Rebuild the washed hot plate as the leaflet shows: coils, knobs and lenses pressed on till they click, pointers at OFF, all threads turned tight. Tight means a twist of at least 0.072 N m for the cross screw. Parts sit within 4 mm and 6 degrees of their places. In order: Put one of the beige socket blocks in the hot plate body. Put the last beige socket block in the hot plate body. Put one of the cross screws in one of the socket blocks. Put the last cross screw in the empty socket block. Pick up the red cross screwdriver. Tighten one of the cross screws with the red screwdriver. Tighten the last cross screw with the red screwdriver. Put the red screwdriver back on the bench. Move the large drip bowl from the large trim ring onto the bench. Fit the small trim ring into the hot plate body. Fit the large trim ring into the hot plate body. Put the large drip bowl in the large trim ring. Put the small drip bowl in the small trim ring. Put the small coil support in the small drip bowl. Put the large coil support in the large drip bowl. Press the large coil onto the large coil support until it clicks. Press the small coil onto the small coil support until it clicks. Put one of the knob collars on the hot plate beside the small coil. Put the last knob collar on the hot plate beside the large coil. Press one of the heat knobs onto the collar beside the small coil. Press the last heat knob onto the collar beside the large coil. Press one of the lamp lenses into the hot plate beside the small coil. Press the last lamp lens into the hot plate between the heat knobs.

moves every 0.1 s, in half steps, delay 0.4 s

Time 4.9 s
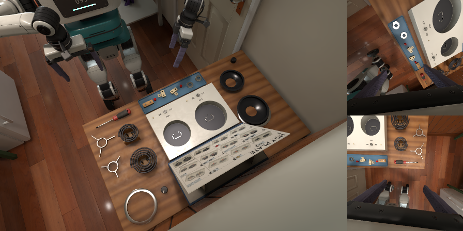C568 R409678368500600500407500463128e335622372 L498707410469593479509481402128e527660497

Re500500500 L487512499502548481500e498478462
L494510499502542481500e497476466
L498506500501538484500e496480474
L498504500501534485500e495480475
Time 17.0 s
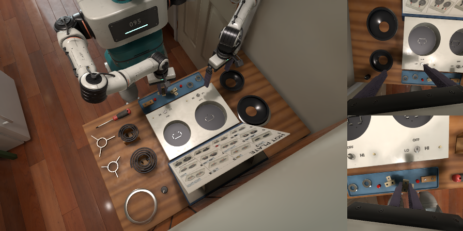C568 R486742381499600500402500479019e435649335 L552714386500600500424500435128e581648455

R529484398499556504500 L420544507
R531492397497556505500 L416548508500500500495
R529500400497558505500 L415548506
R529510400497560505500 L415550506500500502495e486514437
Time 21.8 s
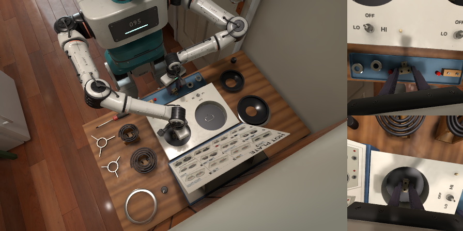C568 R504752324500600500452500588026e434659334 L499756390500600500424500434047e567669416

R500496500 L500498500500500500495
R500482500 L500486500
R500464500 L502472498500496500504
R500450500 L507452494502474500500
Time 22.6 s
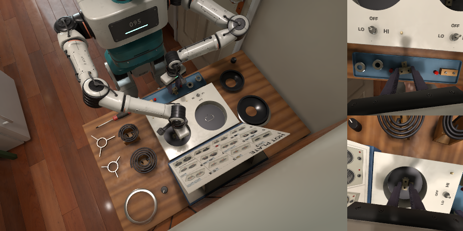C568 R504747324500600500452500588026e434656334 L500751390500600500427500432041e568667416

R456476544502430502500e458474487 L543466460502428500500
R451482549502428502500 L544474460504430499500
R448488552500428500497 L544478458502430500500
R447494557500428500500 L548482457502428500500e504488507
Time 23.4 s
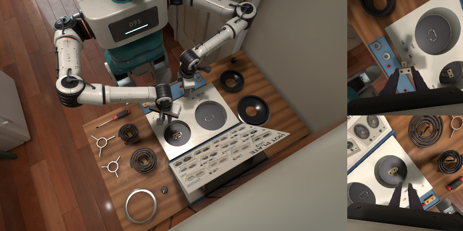C568 R490732338501600500403501525020e419644329 L516733376497600502522503402041e573659424

R445512557500428502500e477496497 L548500457504428499500
R446518555500428502500e479502496 L546502457505428497500
R448526552500428500500e483508498 L544504458505430497500
R451532549502430500500 L544508460503430497500
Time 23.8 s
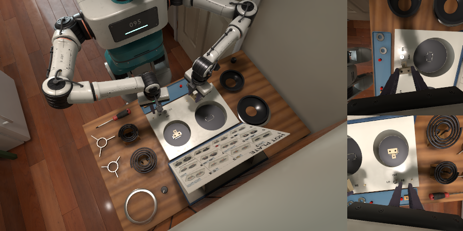C568 R476733352500600500407500463020e409643327 L528731365495600503574506433041e573657424

R456540544502432502500 L543512462503430497500
R470546531500440502500 L539516463503430497500
R483546518500454500500 L536522466506430499500e488504482
R492536510500474500500 L527528474504434499500
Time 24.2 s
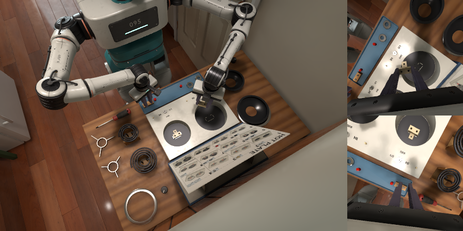C568 R466737363501600499435500424020e406643326 L537731357495600505597507476041e572657422

R498524502 L519532484503444497500
R500512500 L509546494502468498500
R500504500 L503554497
R500502500 L500544498
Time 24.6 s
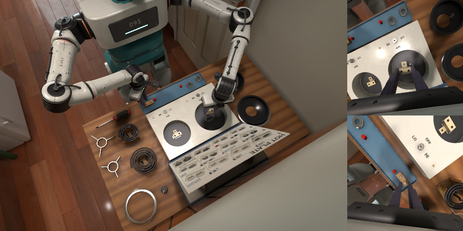C568 R460747368500600500471500404020e406649326 L545736349493600506595505529041e569659418

L500526500500500500500
L498512500
L498506500
L500502500
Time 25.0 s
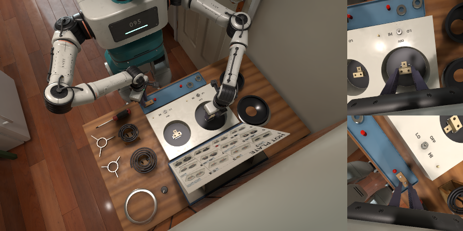C568 R460749369500600500472500404020e407651326 L547746348492600506588504548041e568663416

hold
hold
L500504500
L498510500
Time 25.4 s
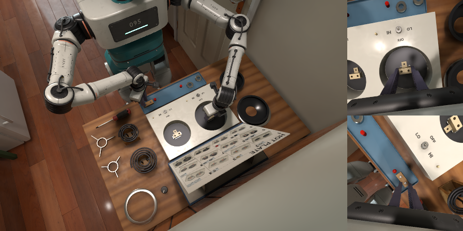C568 R460749369500600500472500404020e407651326 L547748348492600506588504548041e567666416

L498512500
L500510500
L506506499
L510502500500500498500
L506504501494500491500
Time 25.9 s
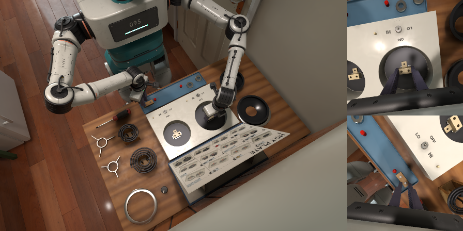C568 R460749369500600500472500404020e407651326 L546750348492600506588504548041e567666416

L502506502489500486500
L500506500492500490500
L498506500
hold
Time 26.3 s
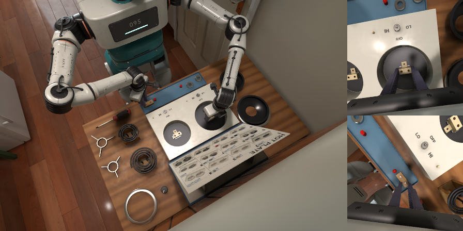C568 R460749369500600500472500404020e407651326 L547751348493600505588503548041e567667416

hold
R502510500
R502518500
R500520500
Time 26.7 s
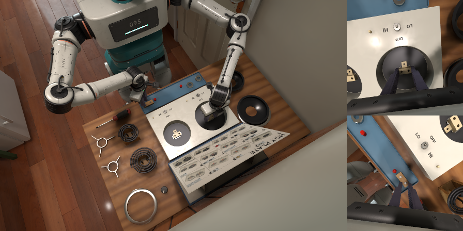C568 R460749369500600500472500404020e407651326 L547752348500600500588500548041e569666417

R500516500
R500510500
R500504500500500500495 L500502500500500500510
L500502500500500500507
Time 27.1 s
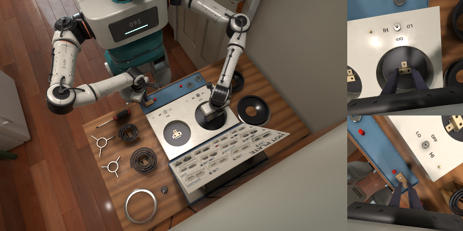C568 R460752369500600500472500404020e407652326 L547752348500600500588500548041e568666417

hold
hold
R502500498500500500495 L500502500
hold
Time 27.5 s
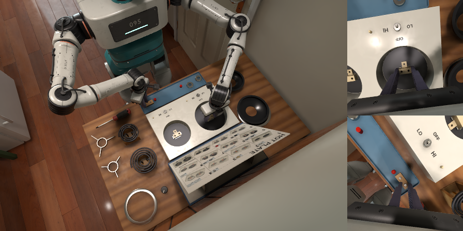C568 R460754369500600500472500404020e408654326 L547752348500600500588500548041e568666417

R500500500500500500497
hold
R500498500500500500497 L500496500
R500486500 L500482500e502484500
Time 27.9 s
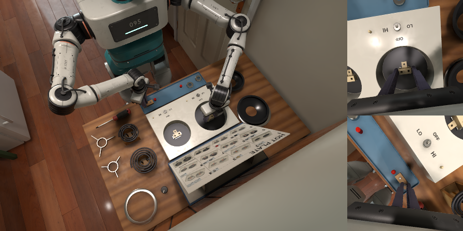C568 R460754368500600500472500404010e408654326 L547752348500600500588500548048e568666417

R502470498500502500500 L500464500
R512450487500512500500 L500450500
R527434474500522500500e497456505 L498444502500504500495
R548434455500530500500 L490442512500520500500
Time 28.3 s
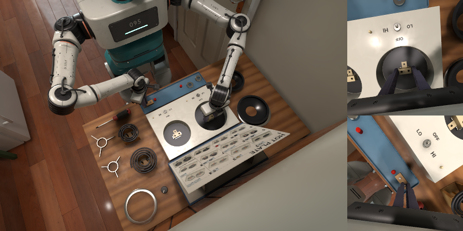C568 R460753368500600500472500404007e408654326 L547751348500600500588500548048e568666417

R563444441500534500500 L483444526500540500500
R571458431500536502500 L471456547500554500500
R574470427500536500500 L460466562500564500495
R576480426500536500500e516500501 L456478569502568500500e518484535
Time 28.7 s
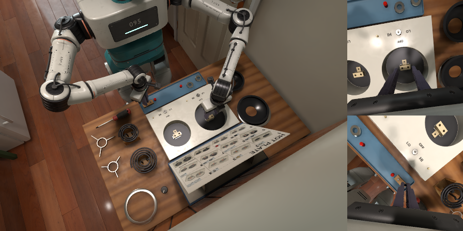C568 R465741364500600500461500408007e406647326 L547740348500600500589500545048e570661418

R576490426500536500500e549504510 L456486569502568500495e515486532
R580500423498536500500e560510514 L459494564502564502500e514494528
R576512426498538498500e563518515 L465498557502560502495e511498520
R561528440498536498500e552530513 L476500540502546500500
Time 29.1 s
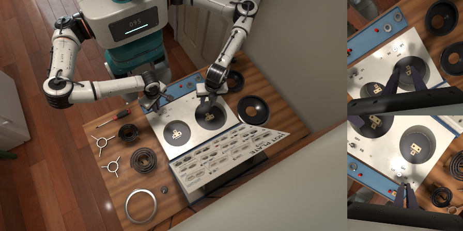C568 R480733349500600500437500422007e411643327 L539731359500600499600500503038e574656425

R540544459498530498500e541532512 L486500521502532500495
R522556477498516498500 L493500508502516502500
R507558492 L498500502500504502496
R500546498
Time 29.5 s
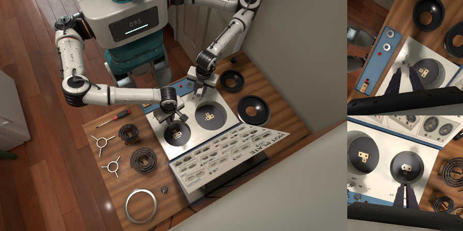C568 R497734334499600501418500443007e423646330 L531730372500600499590499457028e577654431

R500528500
R500514500
hold
hold
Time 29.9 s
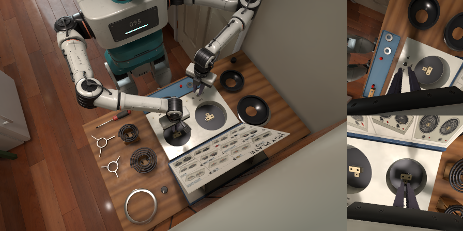C568 R501745330499600501412500452007e430653332 L530730374500600500585500448019e577654432

hold
R500506500
R500514500
R500518500
R500518498
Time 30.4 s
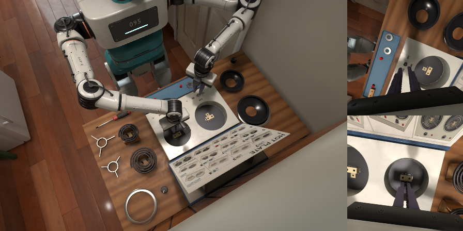C568 R501748329500600500413500452007e430655332 L530730374500600500585500448019e577654433

R500512500
hold
hold
R500504500500502500509
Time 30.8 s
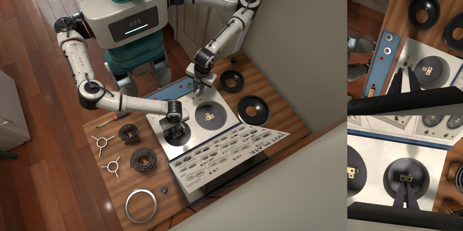C568 R501750329500600500413500452007e430657332 L530730374500600500585500448019e577654433

hold
R500504500500500500500
hold
R500490500
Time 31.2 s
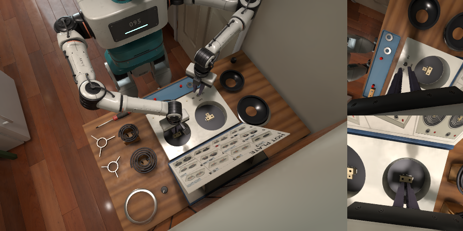C568 R501751329500600500412500452007e431658332 L530730374500600500585500448019e577654433

R500472500 L500500500
R500458500
R500448500
R488446503500510500508
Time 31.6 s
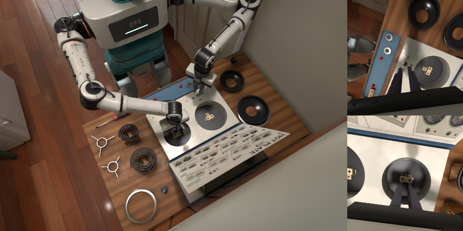C568 R501752329500600500412500452016e431658332 L530730374500600500585500448019e577654433

R467450509500530500500
R442460515500544500514 L485502499500506500500
R420470519502552502500 L461504498500514500500
R407480522502552502505 L434506500500520500500
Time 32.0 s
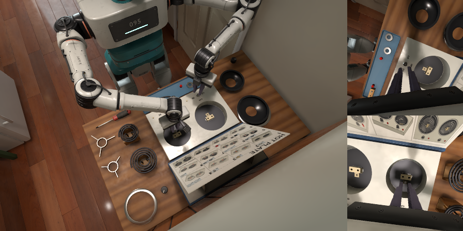C568 R500740330500600500411500455016e428651331 L530730374500600500585500448019e577654433

R401486524500550500500e412468490 L416508500500520500500
R401492525500550500505e413472496 L405512498500520500500
R399498526502548502500e412482501 L403514498500520500500
R399502524502546502504 L405516498500520500500
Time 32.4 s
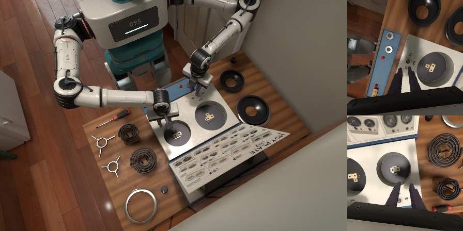C568 R484733333500600500401500490035e412644327 L522731374500600500580500440019e575655427

R401504524502548502500 L405516498500520500500
R401508525502548502500 L405518498500520500500e441510435
R401512525500546502500 L405522498500520500500e435510438
R403516525500548502500 L408526499500518502500
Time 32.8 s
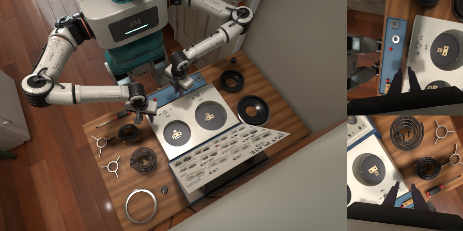C568 R465732338501600500402501522044e397639327 L504733374500600500571500430019e568656415

R405522523500550502500 L412532499498520502500
R409532524500550502500e410542538 L426540500498520502500
R417542522500548502500e415548541 L449542499500516500500
R438544515500542502500e438550536 L471538498500510500500
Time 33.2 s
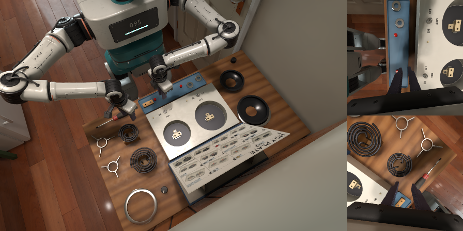C568 R443734343501600500417501555044e375640330 L483738373501600500560500420019e554659400

R465540508500530502500 L490530500
R486528503500516502500 L500518500
R496514499500506500500 L502508500
R498504500500502500500
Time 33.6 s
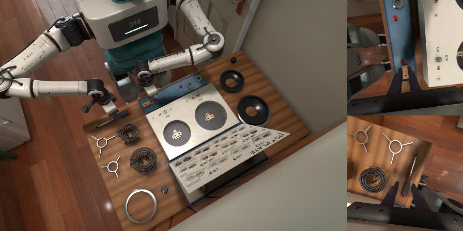C568 R424742348500600500443500582044e355649338 L469746373501600501549500413019e541664392

R500500500
hold
hold
hold
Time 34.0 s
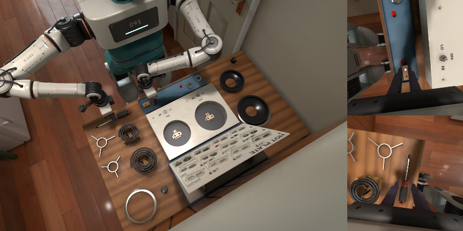C568 R420747349500600500453500588044e350654341 L468750373500600500548500412019e539667391

L500510500
L502518500
L500518500
L500514500
L500510500
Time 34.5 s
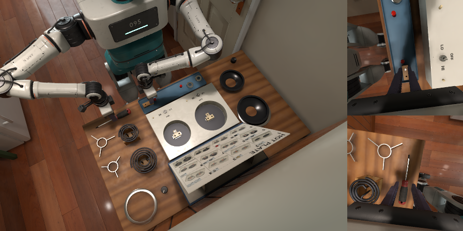C568 R420747349500600500453500588044e350654341 L468750373500600500548500412019e539668391

L500506500500502500495
hold
hold
hold
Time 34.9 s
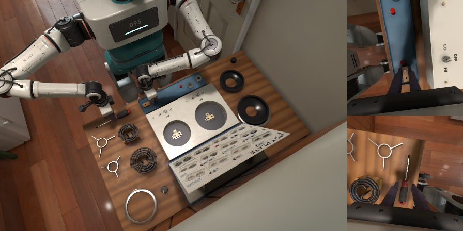C568 R421747349500600500453500588044e350654341 L468753373500600500548500412019e539669391

L500500500500500500496
hold
L500500500500500500497
hold
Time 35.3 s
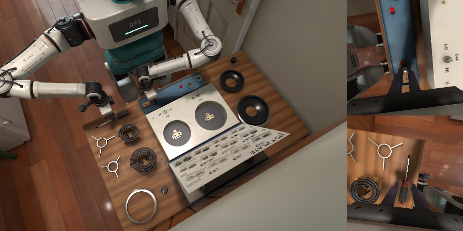C568 R421747349500600500453500588044e350654341 L468754373500600500548500412014e539670391

L500498500
L500486500
L504472499500496500497
L520454496500480500500
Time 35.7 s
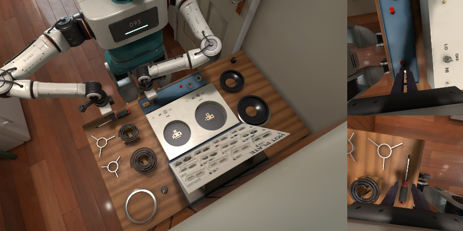C568 R421747349500600500453500588044e350654341 L468754373500600500548500412008e539670391

L539440490500464500500
L564442482500454500500
L583452478500448500500
L593462476500446500500e563474546
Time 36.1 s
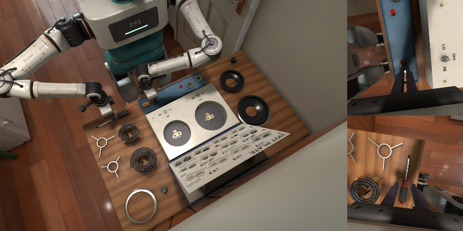C568 R421747349500600500453500588044e350654341 L469750373500600500550500414008e541667392

Re500500500 L597470475500448500500e560472549
L599478475500450500500
L599484475502450500500
L600486472502450500500
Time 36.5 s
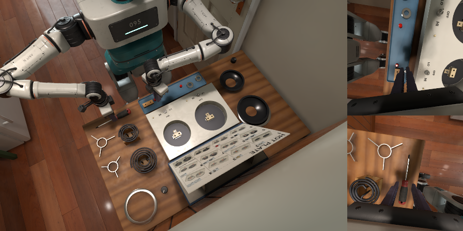C568 R421747349500600500453500588044e350654341 L481739369500600500574500433008e551662398

L601492474500450498500
L601496474500450498500
L600500472500448500500
L600508472500446500500
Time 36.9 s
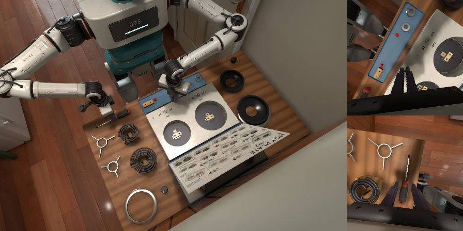C568 R421747349500600500453500588044e350654341 L503733364499600500594500467008e563658409

L595516475500446498500e513504522
L578528481500448498500e510506516
L556538486500454498500e504512507
L529548492500472498500
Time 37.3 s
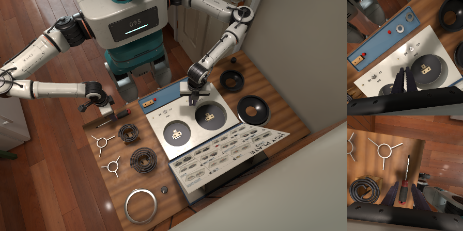C568 R421747349500600500453500588044e350654341 L526732358499600500600501506008e570658418

L507554496
L500546500
L500528500
L498512500
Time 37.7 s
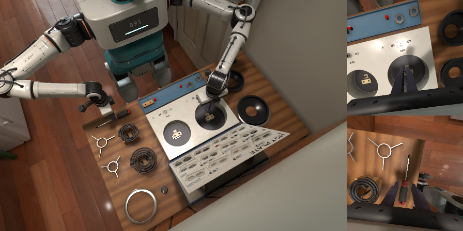C568 R420747349500600500453500588044e350654341 L543738354500600501590500544008e572660422

L498506500
hold
hold
hold
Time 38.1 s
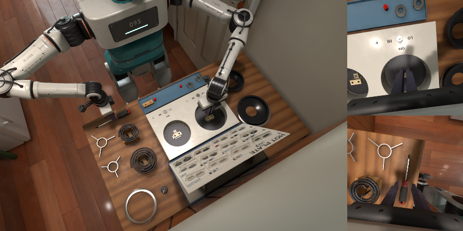C568 R421747349500600500453500588044e350654341 L544747353500600500588500548008e571664421

R500500502 L501498504500498500500 B501500499
R501500504 L502498510 B503500496
R500500510500498500500 L501500516 B506500492
R499502515 L499502523500498500500 B509500488
R499502516500496500500 L499502531500496500500 B511500485
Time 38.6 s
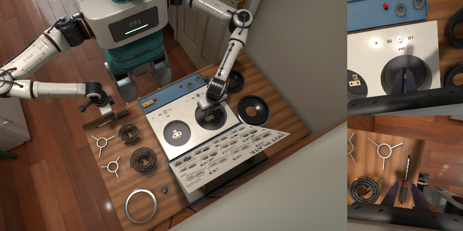C568 R421747349500600500453500588044e350654341 L544748353500600500588500547008e571665421

R502500518500496500500 L502500536500496502500 B513500482
R504500520500496500500 L505500542500494502500 B514500481
R508500519500494500500 L505500544500494500500 B513499481
R510500516500492500500 L507500543502494500500 B512499483
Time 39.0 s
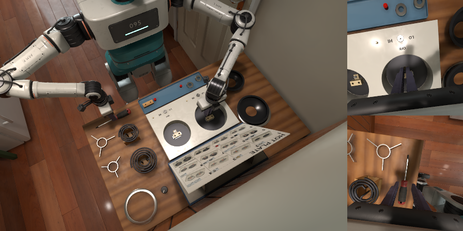C568 R420747349500600500454500589044e349654341 L543748352500600500588500547008e573665419

R509500512500494500500 L509498541502494500500e515490530 B511500485
R512500510500494500500 L512500536500494500500 B509500487
R513500505500494500500 L512500528500494500500 B506500491
R511500502500496500500 L511500520 B503500496
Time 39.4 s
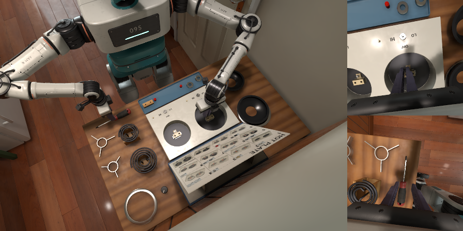C568 R418747350500600500455500589044e348654340 L542748351500600499589500545008e579664414

R510500498502496500500 L509500514500496500500
R507498496 L508500510
R505498497500498500500 L506500507
L503500503
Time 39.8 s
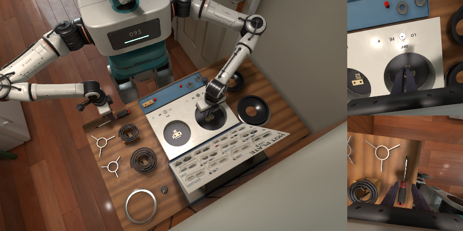C568 R419747349500600500454500589044e349654338 L542748351500600500589500546008e583663412

hold
hold
R500500500
hold
